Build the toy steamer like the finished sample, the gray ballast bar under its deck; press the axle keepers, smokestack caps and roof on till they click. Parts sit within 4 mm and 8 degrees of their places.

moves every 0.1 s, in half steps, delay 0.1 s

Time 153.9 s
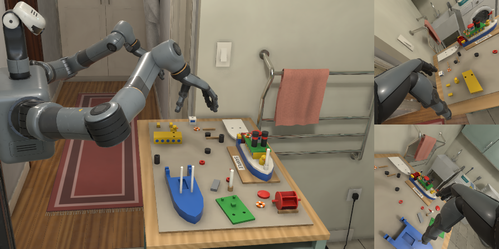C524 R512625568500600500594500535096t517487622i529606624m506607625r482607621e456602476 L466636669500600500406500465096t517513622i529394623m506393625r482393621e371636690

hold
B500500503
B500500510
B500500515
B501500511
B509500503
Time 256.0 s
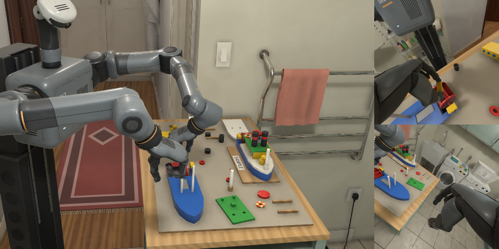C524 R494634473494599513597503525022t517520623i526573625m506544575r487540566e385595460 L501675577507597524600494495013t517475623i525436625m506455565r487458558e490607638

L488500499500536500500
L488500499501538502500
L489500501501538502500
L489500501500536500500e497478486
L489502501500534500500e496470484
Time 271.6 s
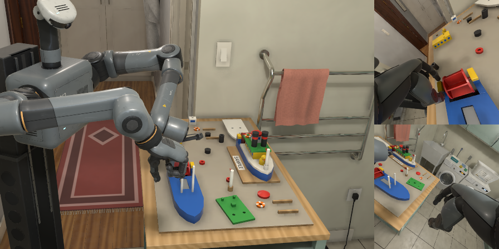C524 R494634473494599513597503525022t517520623i526573625m506544575r487540566e385595460 L491687574499600500540500408019t517478624i526429625m506456575r487460566e489603629

L497468508
L492476520
L491488527
L492500529
L494506523
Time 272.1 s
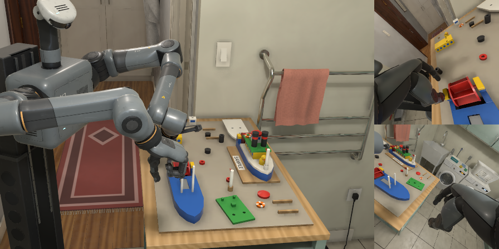C524 R494634473494599513597503525022t517520623i526573625m506544575r487540566e385595460 L490681579499600499540500408019t517478624i526429625m506456575r487460566e489600634

hold
hold
hold
hold
L498502501
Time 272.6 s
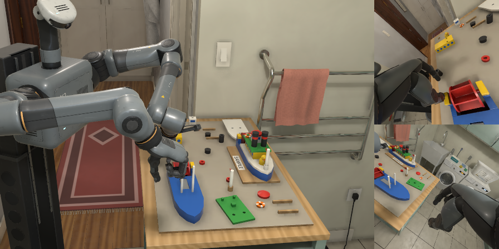C524 R494634473494599513597503525022t517520623i526573625m506544575r487540566e385595460 L489682581499600500540500408019t517478624i526429625m506456575r487460566e489600636

L498506501
L500514500
L500520500499500498500e502506495
L500522500e501502493
L499526503e503512492
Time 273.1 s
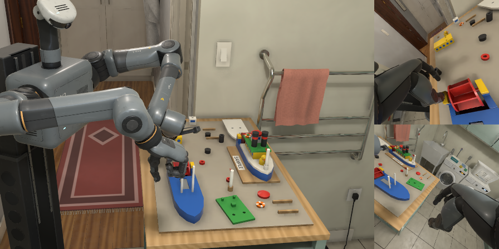C524 R494634473494599513597503525022t517520623i526573625m506544575r487540566e385595460 L489684580500600499540499408018t517477623i526429625m506456575r487460566e489600636

L499532503e504518494
L500536504t500503501
L500538504
L500534504t499505502
L501522506
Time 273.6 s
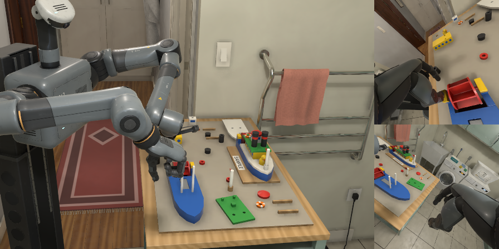C524 R493633473494599513597503525022t517520623i526573625m506544575r487540566e385595460 L489685580503600496540495409017t517475622i526429625m506456575r487460566e489600636

L501508506t499506503
L500492504t499506502
L500478500
L499478498t500501500
Lt500498499
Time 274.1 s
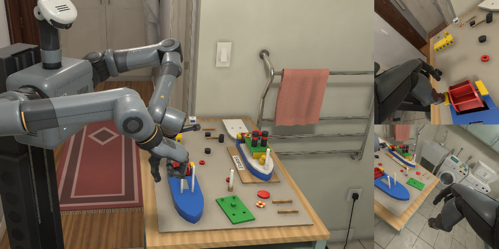C524 R494634473493599513597503525022t517520623i526573625m506544575r487540566e385595460 L489682581500600499540499409023t516482625i526429625m506456575r487460566e488599637

hold
Lt500498499
hold
Rt500496501i500505501m500500504
Rt500487502i501516502m500506522
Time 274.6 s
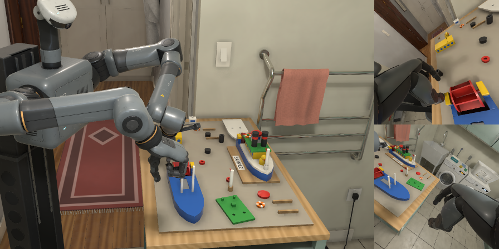C524 R494634473494599513597503525022t517520623i526573625m506544575r487540566e385595460 L489681581500600499540499408020t516479624i526429625m506456575r487460566e488599637

Rt500476501i502522501m500529543
Rt500474498i502526498m500552542
Rt500481497m500554524
Rm500533505
Rm500516499
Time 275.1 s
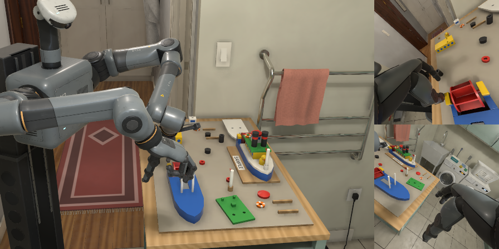C524 R494634473494599513597503525095t517489623i529604624m506598625r487540566e385595460 L489681581500600499540499408020t516478624i526429625m506456575r487460566e488599637

Ri500501500
R502498499500502500500m500503500 L500498500
R512494488499514498500 L500496500
R522488478497528499500 L500492500500498500500
R525486474497532499500 L503486496500484500500
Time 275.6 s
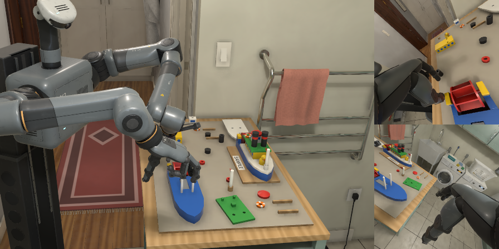C524 R496633471495599513598503518096t517488622i529606623m506607624r487540566e385595460 L489680581500600499540499409020t516478624i526429625m506456575r487460566e488599637

R527486473495534498500 L508480494500470500500e498490496
R529484472495534498500 L509478491500464500500
R527484473496534497500 L507480492500464500500
R525488474496534500500 L507480492501464502500
R523488475496530500500 L506478490500464500500
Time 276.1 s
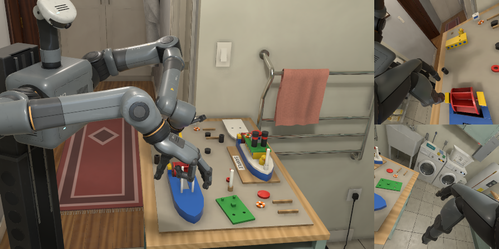C524 R503629463499599510599502485096t517487622i529606623m506607624r487540566e389595460 L491675579500600499565500424020t516478624i526429625m506456575r487460566e488597637

R515492486497518499500 L508478489500464500500e496490506
R504496496 L509478491500464500500e496488506
L506478490500464500500e496490509
L506480490500464500500e496492511
L507480492500464500500e497494513
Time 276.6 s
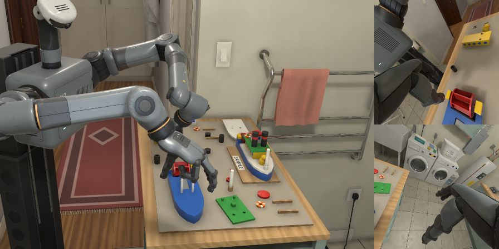C524 R506627460500600509596502474096t517487622i529606623m506607624r487540566e393595460 L493669576500600499587500451020t516478624i526429625m506456575r487460566e487595639

L507478492500464500500e495492513
R500502500 L507478492498464501500e495492513
L508478489498464501500e495492516
L506478490500464500500e494490514
L507480492500464500500
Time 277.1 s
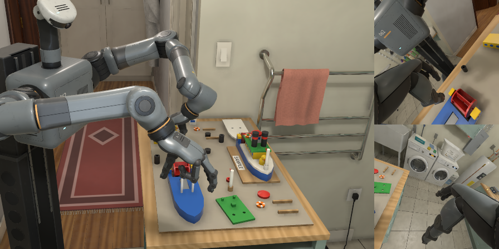C524 R506627460501600509597502474096t517487622i529606623m506607624r487540566e392595460 L495663573500600499599500484020t516478624i526429625m506456575r487460566e486592642

L506480490500464500500
L506478490500464500500
L507478492500464500500
L507478492500464500500e491484518
L506478490500464500500e489482519
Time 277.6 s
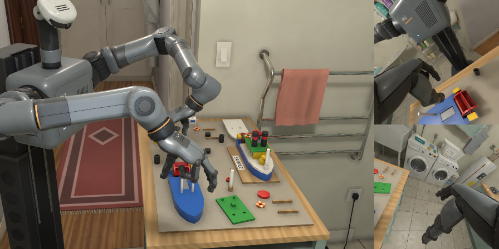C524 R506627460500600509597502474096t517487622i529606623m506607624r487540566e393595460 L497657570500600499598500519020t516478624i526429625m506456575r487460566e484590647

L506480490499464498500
L506480490497464499500e493502526
L508478489498464501500e493506526
L507480492500464500500
L507478492500464500500
